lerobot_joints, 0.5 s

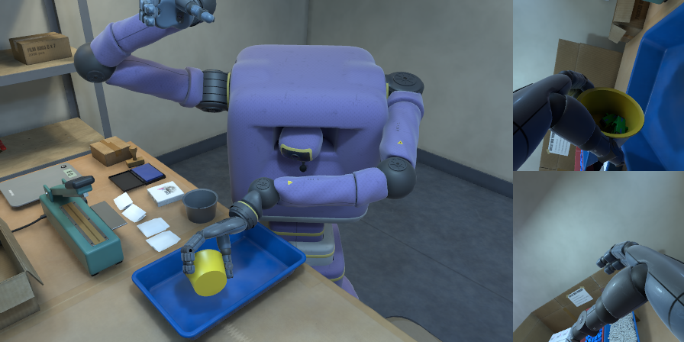R joints 136 57 -63 132 52 -100 147, 467 -246 576, 87 48 -12, 49 -87 12, 83, tips 17 -11 104, 26 92 107, 7 92 107. L joints 86 -7 -93 81 4 -52 44, 577 -206 108, 70 -8 -71, -33 85 -42, 73, tips 16 7 106, 26 -82 107, 7 -82 107. Torso joints 218. Camera 1204 -74 704, -86 -5 -50, -6 100 0
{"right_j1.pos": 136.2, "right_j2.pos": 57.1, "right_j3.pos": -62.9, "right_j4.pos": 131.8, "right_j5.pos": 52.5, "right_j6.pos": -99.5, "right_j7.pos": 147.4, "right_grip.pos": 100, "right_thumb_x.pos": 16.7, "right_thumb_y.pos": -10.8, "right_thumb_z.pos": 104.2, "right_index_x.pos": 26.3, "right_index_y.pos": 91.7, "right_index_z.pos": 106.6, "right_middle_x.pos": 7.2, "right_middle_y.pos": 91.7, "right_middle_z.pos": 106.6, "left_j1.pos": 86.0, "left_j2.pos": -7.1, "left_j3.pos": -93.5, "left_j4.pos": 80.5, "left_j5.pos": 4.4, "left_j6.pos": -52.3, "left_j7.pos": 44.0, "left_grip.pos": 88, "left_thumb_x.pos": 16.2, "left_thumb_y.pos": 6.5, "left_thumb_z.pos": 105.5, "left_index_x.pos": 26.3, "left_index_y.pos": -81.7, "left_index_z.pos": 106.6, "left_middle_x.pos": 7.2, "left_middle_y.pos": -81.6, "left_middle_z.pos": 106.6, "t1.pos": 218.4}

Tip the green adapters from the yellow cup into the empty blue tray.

{"right_j1.pos": 136.1, "right_j2.pos": 57.1, "right_j3.pos": -62.9, "right_j4.pos": 131.9, "right_j5.pos": 52.5, "right_j6.pos": -99.5, "right_j7.pos": 147.4, "right_grip.pos": 100, "right_thumb_x.pos": 16.7, "right_thumb_y.pos": -10.8, "right_thumb_z.pos": 104.2, "right_index_x.pos": 26.3, "right_index_y.pos": 91.7, "right_index_z.pos": 106.6, "right_middle_x.pos": 7.2, "right_middle_y.pos": 91.7, "right_middle_z.pos": 106.6, "left_j1.pos": 80.9, "left_j2.pos": -7.4, "left_j3.pos": -93.2, "left_j4.pos": 80.9, "left_j5.pos": -9.2, "left_j6.pos": -52.4, "left_j7.pos": 29.5, "left_grip.pos": 70, "left_thumb_x.pos": 16.9, "left_thumb_y.pos": -1.9, "left_thumb_z.pos": 107.2, "left_index_x.pos": 26.3, "left_index_y.pos": -72.2, "left_index_z.pos": 106.5, "left_middle_x.pos": 7.2, "left_middle_y.pos": -76.3, "left_middle_z.pos": 105.9, "t1.pos": 218.7}
